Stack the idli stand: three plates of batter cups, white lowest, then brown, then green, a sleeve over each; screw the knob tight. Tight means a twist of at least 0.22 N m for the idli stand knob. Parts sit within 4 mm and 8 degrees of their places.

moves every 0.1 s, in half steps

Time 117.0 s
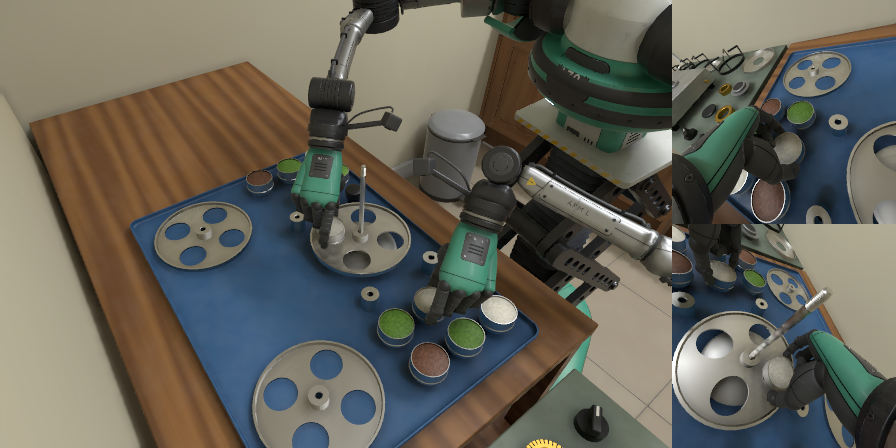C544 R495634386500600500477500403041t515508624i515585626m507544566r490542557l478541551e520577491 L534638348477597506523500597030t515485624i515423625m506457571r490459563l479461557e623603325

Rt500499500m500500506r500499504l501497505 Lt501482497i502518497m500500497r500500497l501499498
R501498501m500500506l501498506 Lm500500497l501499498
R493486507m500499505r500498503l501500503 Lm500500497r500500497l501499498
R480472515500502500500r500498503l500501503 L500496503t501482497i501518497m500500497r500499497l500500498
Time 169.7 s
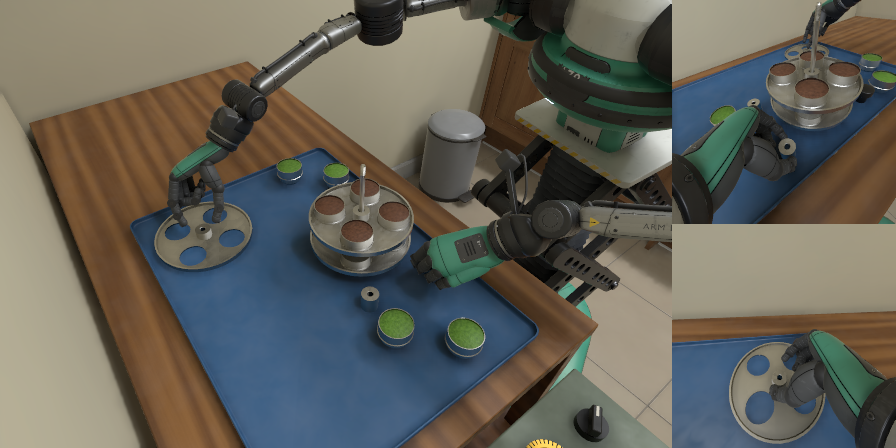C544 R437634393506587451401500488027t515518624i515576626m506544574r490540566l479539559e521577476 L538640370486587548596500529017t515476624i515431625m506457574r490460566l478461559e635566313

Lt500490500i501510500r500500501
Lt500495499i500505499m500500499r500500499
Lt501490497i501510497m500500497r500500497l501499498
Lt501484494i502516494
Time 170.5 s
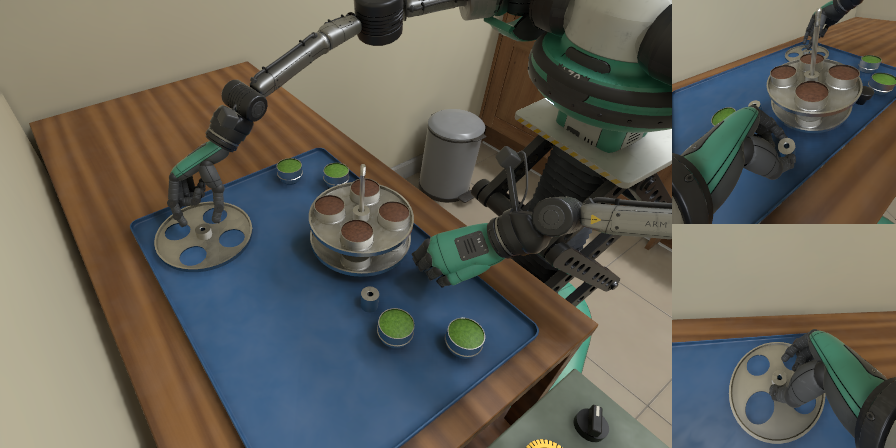C544 R437634393506587451401500488027t515518624i515576626m506544574r490540566l479539559e521577476 L537638370486587548596500529010t515471624i515435625m506457569r490460561l479460556e635565313

L490434502500496500500m500500497r500500497l500500498
L486414503500494500500e503462503
L476402508500492500500m500500497r500499497l500499498e493456504
L468400516500492500500e480458506
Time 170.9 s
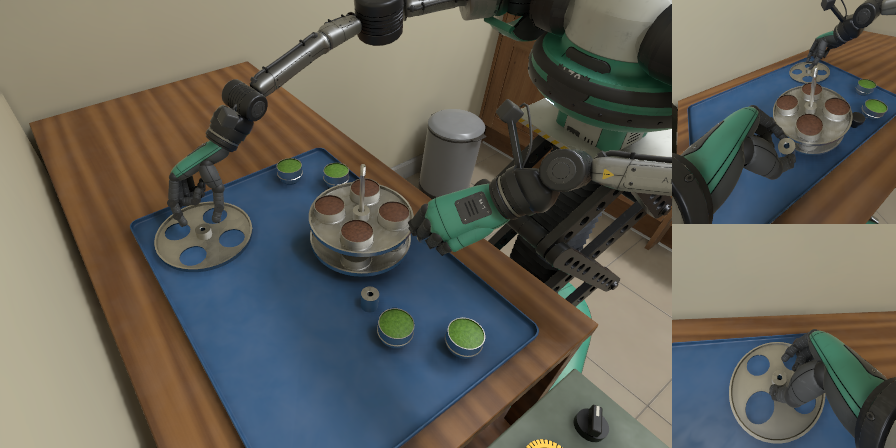C544 R437634393506587451401500488027t515518624i515576626m506544574r490540566l479539559e521577476 L533619371483587547594500534010t515471624i515435625m506456566r490459558l479460553e636558314

L462404522500492500500m500500497l500499498e466460512
L455406523500492500500e462452513
L452406526500490500500m500499498r500499499l500499499
L450410526500490500500
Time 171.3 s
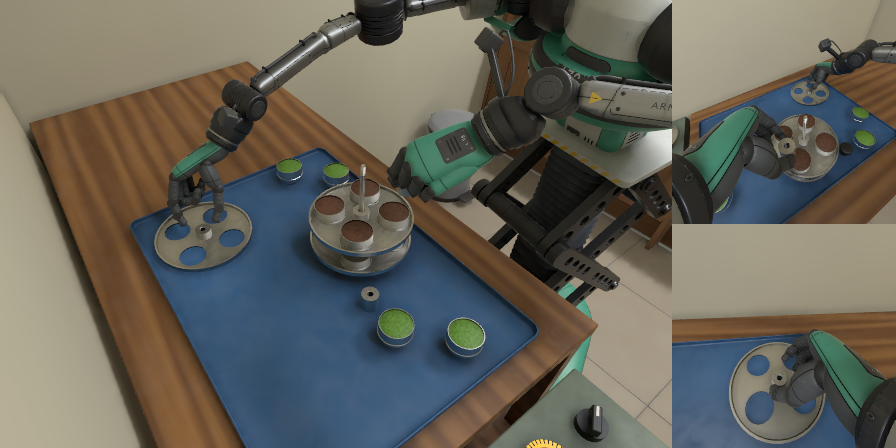C544 R437634393506587451401500488027t515518624i515576626m506544574r490540566l479539559e521577476 L525601376481587546592500539010t515471624i515435625m506456564r490459557l478459552e628548317

L445426528499492501500
L444446529499494501500r499499499
L450476526500496500500
L461502521e458490521
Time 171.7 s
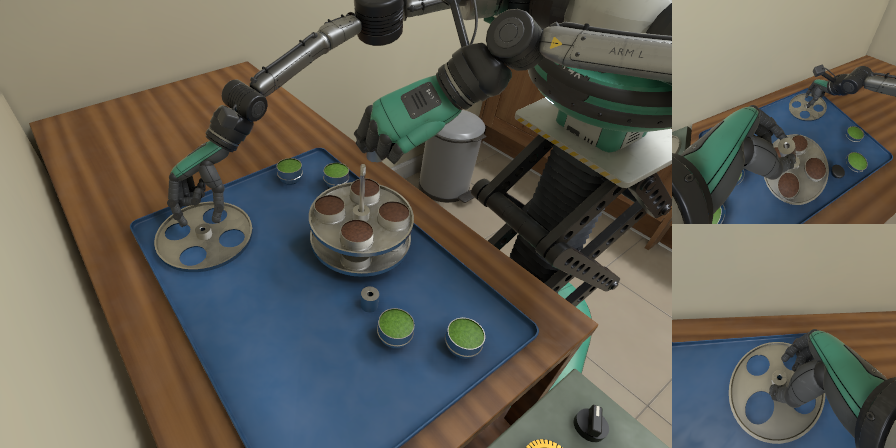C544 R437634393506587451401500488027t515518624i515576626m506544574r490540566l479539559e521577476 L512590382479587545590500544010t515471624i515435625m506456563r490458556l478458551e616542322

L475512512501498501500
L486508506
L494504503
L497502500
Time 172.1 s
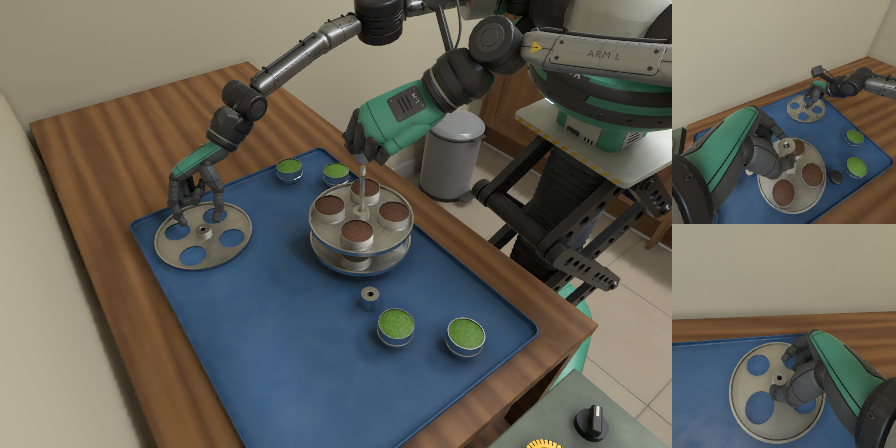C544 R437634393506587451401500488027t515518624i515576626m506544574r490540566l479539559e521577476 L509592384478587545590500544010t515471624i515435625m506456563r490458556l478458551e612542324

hold
L500500500
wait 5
L501500501
L501504501
